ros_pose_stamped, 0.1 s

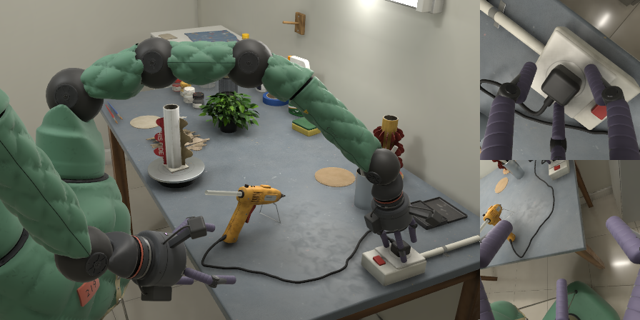R 436 -39 1000, 45 75 -48, 86 -51 1, 102. L 725 393 811, 26 25 -93, 27 -95 -17, 60. Camera 736 -713 1574, -31 83 -46, 94 35 0
right_pose: {position: {x: 0.4359, y: -0.0386, z: 0.9998}, orientation: {x: -0.748, y: -0.427, z: -0.444, w: 0.246}}
right_gripper: {position: 0.1020}
left_pose: {position: {x: 0.7247, y: 0.3930, z: 0.8112}, orientation: {x: -0.975, y: -0.125, z: -0.147, w: 0.107}}
left_gripper: {position: 0.0596}

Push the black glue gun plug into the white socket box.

right_pose: {position: {x: 0.4362, y: -0.0384, z: 0.9995}, orientation: {x: -0.748, y: -0.427, z: -0.445, w: 0.246}}
left_pose: {position: {x: 0.7232, y: 0.3917, z: 0.8173}, orientation: {x: -0.975, y: -0.124, z: -0.147, w: 0.107}}
